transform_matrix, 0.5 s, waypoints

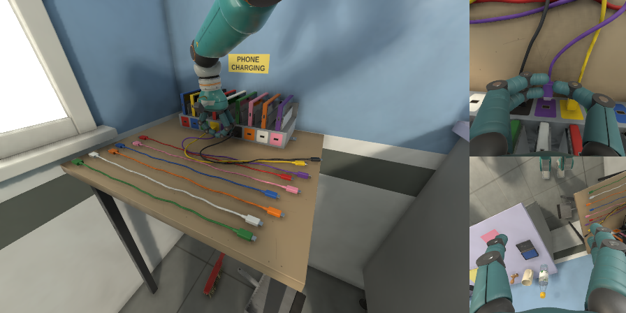R 361 -92 447, 0 0 -100, 0 100 0, 126, tips 0 -75 146, 12 74 147, -12 74 147. L 487 470 23, 8 -3 -100, -33 94 -5, 7, tips 0 15 129, 12 -6 130, -12 -13 130. Base. Head 46 31. Camera 171 65 254, 60 62 -52, 72 -70 0
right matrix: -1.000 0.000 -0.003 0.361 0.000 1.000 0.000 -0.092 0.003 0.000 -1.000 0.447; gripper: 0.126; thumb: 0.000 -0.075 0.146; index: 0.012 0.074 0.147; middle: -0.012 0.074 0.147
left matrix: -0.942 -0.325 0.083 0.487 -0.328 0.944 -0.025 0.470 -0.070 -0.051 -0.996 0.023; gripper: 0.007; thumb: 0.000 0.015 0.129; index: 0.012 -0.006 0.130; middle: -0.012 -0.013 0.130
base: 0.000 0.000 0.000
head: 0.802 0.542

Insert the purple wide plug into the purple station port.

left matrix: -0.941 -0.335 0.042 0.494 -0.336 0.942 -0.026 0.471 -0.031 -0.038 -0.999 0.023; gripper: 0.000; thumb: 0.000 0.002 0.122; index: 0.012 0.004 0.124; middle: -0.012 -0.003 0.125
head: 0.799 0.541
